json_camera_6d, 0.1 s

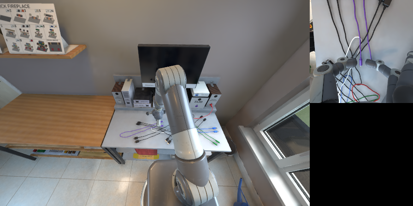R 21 181 975, -4 73 68, -14 -68 72, 21, tips 0 -23 158, 30 125 157, 0 21 160, -30 125 157. Base. Camera 921, 0 -68 -74
{"arm": {"position": [0.021, 0.181, 0.975], "rotation": [-0.989, 0.067, -0.130, -0.141, -0.680, 0.720], "gripper": 0.021, "thumb": [0.000, -0.023, 0.158], "index": [0.030, 0.125, 0.157], "middle": [0.000, 0.021, 0.160], "ring": [-0.030, 0.125, 0.157]}, "base": [0.000, 0.000, 0.000]}

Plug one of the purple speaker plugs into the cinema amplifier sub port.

{"arm": {"position": [0.029, 0.159, 0.997], "rotation": [-0.978, 0.181, -0.109, -0.207, -0.722, 0.660], "gripper": 0.020, "thumb": [0.000, -0.023, 0.158], "index": [0.030, 0.125, 0.156], "middle": [0.000, 0.021, 0.160], "ring": [-0.030, 0.125, 0.156]}, "base": [0.000, 0.000, 0.000]}
